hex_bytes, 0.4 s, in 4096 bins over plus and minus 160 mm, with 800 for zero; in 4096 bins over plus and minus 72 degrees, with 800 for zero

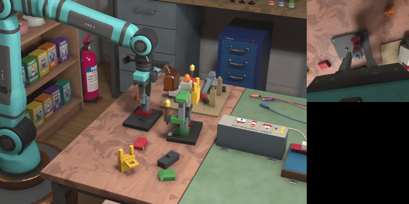R -32 852 1608, 0 100 1, 40 -1 92, 38. Camera 937, 0 48 88, 100 0 0

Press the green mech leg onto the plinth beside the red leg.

7FE7FF79C800800800A75
